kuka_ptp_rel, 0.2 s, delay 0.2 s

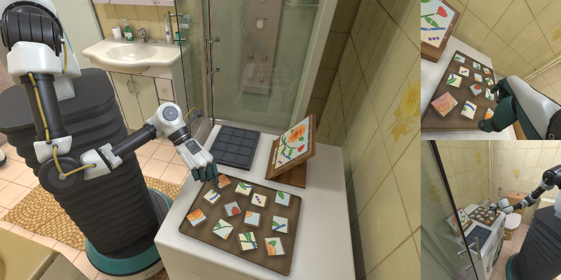R joints -18 31 118 -19 -93 82, 301 -469 108, 1 -20 -98, 29 -94 19, 46, tips 15 3 125, 15 85 126, 6 44 74, -10 40 66, -21 39 59. Torso joints 445. Base. Camera 108 -892 674, 34 67 -66, 88 -48 -4

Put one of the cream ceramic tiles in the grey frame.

PTP_REL {A1 -0.73, A2 5.07, A3 -3.99, A4 11.48, A5 0.38, A6 2.68}
GRIP(26.5)
SET_thumb({thumb_x 0.0, thumb_y 5.4, thumb_z 0.0})
SET_index({index_x 0.5, index_y -6.8, index_z -0.5})
SET_ring({ring_x 0.0, ring_y -0.1, ring_z -1.0})
SET_little({little_x -0.1, little_y 0.0, little_z -1.0})
